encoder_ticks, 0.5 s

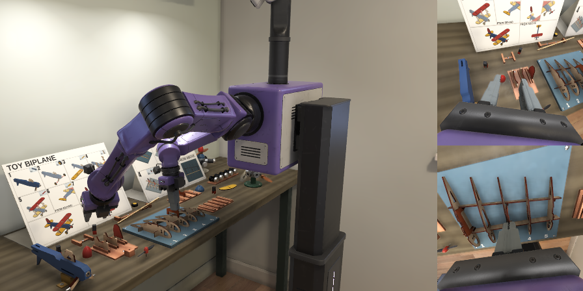R joints 70 4 83 79 50 95 48, 411 77 76, -12 0 -99, -1 -100 0, 2. L joints 38 107 104 121 116 11 -43, 430 418 157, 64 -30 -71, -43 -91 0, 40. Torso joints 828. Base. Camera -497 1136 628, 55 -81 -22, -83 -56 1
2844,2092,2991,2945,2615,3135,2598,2,2486,3269,3230,3421,3366,2170,1559,40,828,0,0,2048

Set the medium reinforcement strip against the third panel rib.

2825,2080,2984,2918,2610,3116,2596,0,2485,3269,3231,3421,3365,2169,1560,40,828,0,0,2048
